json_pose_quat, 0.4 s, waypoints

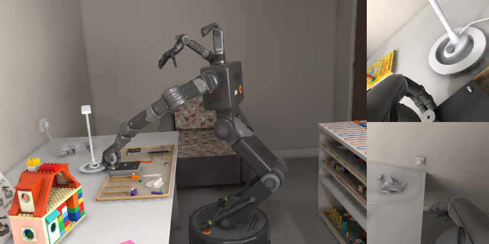R 461 -226 478, -5 41 -91, 99 12 0, 96, tips 15 -12 123, 21 106 124, 4 106 125, -13 107 122, -28 104 102. L 415 580 55, 0 0 -100, -95 -31 0, 16, tips 19 -31 124, 24 -61 126, 6 -64 124, -10 -42 57, -22 -42 51. Base. Camera -648 1993 696, 41 -88 -24, -91 -40 -7
{"right": {"position": [0.461, -0.226, 0.478], "rotation": [0.160, -0.648, -0.731, -0.140], "gripper": 0.096, "thumb": [0.015, -0.012, 0.123], "index": [0.021, 0.106, 0.124], "middle": [0.004, 0.106, 0.125], "ring": [-0.013, 0.107, 0.122], "little": [-0.028, 0.104, 0.102]}, "left": {"position": [0.415, 0.580, 0.055], "rotation": [0.001, -0.811, 0.585, -0.001], "gripper": 0.016, "thumb": [0.019, -0.031, 0.124], "index": [0.024, -0.061, 0.126], "middle": [0.006, -0.064, 0.124], "ring": [-0.010, -0.042, 0.057], "little": [-0.022, -0.042, 0.051]}, "base": [0.000, 0.000, 0.000]}

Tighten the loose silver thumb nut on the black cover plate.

{"right": {"position": [0.462, -0.226, 0.478], "rotation": [0.159, -0.650, -0.731, -0.136]}, "left": {"rotation": [-0.003, -0.813, 0.582, -0.002], "gripper": 0.001, "thumb": [0.014, -0.041, 0.121], "index": [0.023, -0.052, 0.123], "middle": [0.006, -0.062, 0.123], "ring": [-0.010, -0.043, 0.056]}}
